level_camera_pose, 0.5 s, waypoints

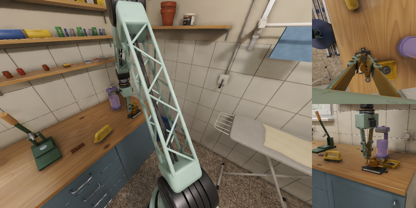R -257 612 780, 0 100 -1, -56 1 83, 23. Base. Camera 713, 0 58 81, 100 0 0
R436653445500600499444501583023 B500500500

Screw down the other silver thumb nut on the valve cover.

R436653445500600500520500598000
